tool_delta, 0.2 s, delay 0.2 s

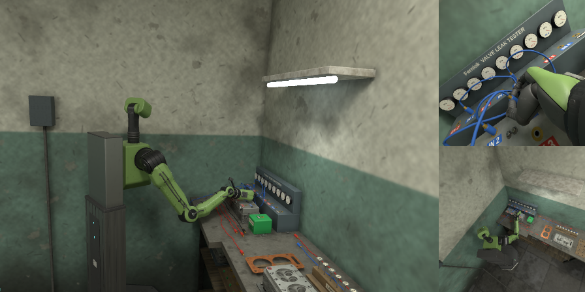R 233 601 1773, 32 36 87, 94 0 -35, 2, tips 16 34 106, 19 57 109, 6 46 62, -10 44 55. Base. Camera 1513, 1 16 99, 100 -5 0

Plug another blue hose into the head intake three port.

R496500502500501500499t503514493i503486492m500500500r500500500 B500500500
